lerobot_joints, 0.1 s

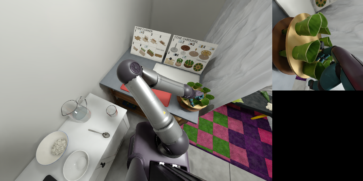R joints -50 56 -79 135 -84 -9 102, 351 -227 146, -33 -51 -80, 83 -55 1, 55, tips 15 12 124, 24 82 125, 7 82 125, -10 40 65, -22 40 58. Torso joints 709. Base. Head 8 58. Camera 10 164 760, 52 7 -85, 14 -99 0
{"j1.pos": -49.8, "j2.pos": 56.2, "j3.pos": -78.6, "j4.pos": 135.3, "j5.pos": -84.2, "j6.pos": -9.3, "j7.pos": 101.7, "grip.pos": 57, "thumb_x.pos": 15.3, "thumb_y.pos": 12.0, "thumb_z.pos": 124.3, "index_x.pos": 23.8, "index_y.pos": 81.7, "index_z.pos": 125.3, "middle_x.pos": 6.5, "middle_y.pos": 82.3, "middle_z.pos": 125.2, "ring_x.pos": -10.3, "ring_y.pos": 40.0, "ring_z.pos": 65.1, "little_x.pos": -21.8, "little_y.pos": 39.8, "little_z.pos": 58.2, "t1.pos": 708.5, "forward.pos": 0.0, "left.pos": 0.0, "turn_left.pos": 0.0, "pan.pos": 8.1, "tilt.pos": 58.0}

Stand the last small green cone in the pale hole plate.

{"j1.pos": -55.3, "j2.pos": 60.4, "j3.pos": -87.8, "j4.pos": 134.4, "j5.pos": -104.1, "j6.pos": -17.7, "j7.pos": 120.9, "grip.pos": 58, "thumb_x.pos": 15.4, "thumb_y.pos": 12.1, "thumb_z.pos": 124.3, "index_x.pos": 23.8, "index_y.pos": 82.3, "index_z.pos": 125.3, "middle_x.pos": 6.6, "middle_y.pos": 82.8, "middle_z.pos": 125.2, "ring_x.pos": -10.3, "ring_y.pos": 39.9, "ring_z.pos": 65.5, "little_x.pos": -20.8, "little_y.pos": 39.8, "little_z.pos": 59.2, "t1.pos": 708.1, "forward.pos": 0.0, "left.pos": -0.1, "turn_left.pos": 0.0, "pan.pos": 8.0, "tilt.pos": 58.0}
